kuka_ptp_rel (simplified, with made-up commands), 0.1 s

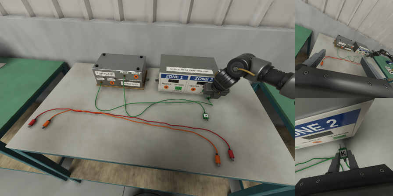R joints 80 37 -90 78 -67 -21 131, 666 -318 53, 36 -3 -93, -7 -100 1, 24. L joints 115 132 -68 124 -59 38 -77, 273 554 402, 88 -38 -29, -30 -91 29, 110. Torso joints 773. Base. Head 3 48. Camera 129 4 617, 67 3 -74, 5 -100 0

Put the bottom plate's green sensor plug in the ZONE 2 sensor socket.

R: PTP_REL {A1 -0.16, A2 0.16, A3 0.15, A4 0.13, A5 0.22, A6 -0.21, A7 0.36}
R: GRIP(0.0)
L: PTP_REL {A1 0.01, A2 -0.01, A3 0.02, A4 0.04, A5 0.00, A6 -0.02, A7 0.05}
